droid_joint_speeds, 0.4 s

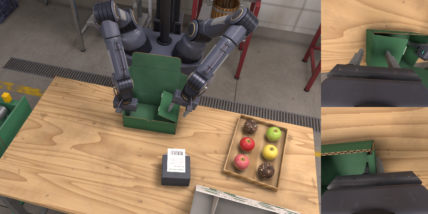R joints -17 53 -7 97 -25 36 33, 478 -98 19, 1 -1 -100, 1 -100 1, 9. L joints 24 40 33 100 -30 49 24, 476 152 114, 1 -31 -95, 1 -95 31, 66. Torso joints 507. Base. Camera 1391 218 1246, -63 -10 -77, -18 98 2

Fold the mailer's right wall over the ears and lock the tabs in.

[0.00, 0.00, 0.00, 0.00, 0.00, 0.00, 0.00, 1.00, -0.26, 0.06, -0.19, -0.03, -0.20, 0.02, 0.22, 0.32, 0.000, 0.000, 0.000, 0.000]
